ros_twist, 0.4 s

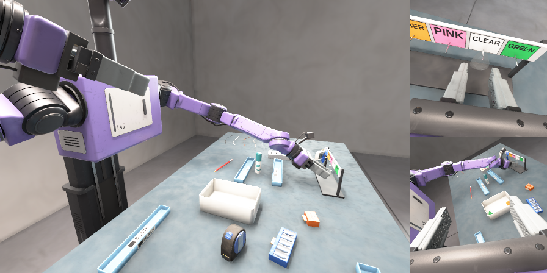R 368 -273 1228, 20 91 -36, 94 -28 -20, 94. L 773 308 859, 84 3 -54, 4 -100 1, 35. Base. Camera 616 -519 1223, -37 88 -28, 92 38 -2

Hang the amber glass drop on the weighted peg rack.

right_twist: {linear: {x: 0.000, y: 0.000, z: 0.000}, angular: {x: 0.00, y: 0.00, z: 0.00}}
right_gripper: {position: 0.094}
left_twist: {linear: {x: -0.104, y: -0.061, z: 0.102}, angular: {x: 0.37, y: 0.29, z: -0.27}}
left_gripper: {position: 0.035}
cmd_vel: {linear: {x: 0.000, y: 0.000}, angular: {z: 0.000}}
